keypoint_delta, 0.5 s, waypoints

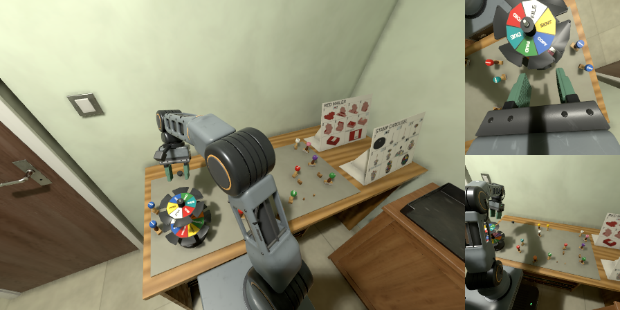R -188 426 372, 7 88 -48, -99 0 -15, 46. Base. Camera 674, 0 66 75, 100 0 0

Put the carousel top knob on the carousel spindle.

R449536540519517602560518525 B500500500
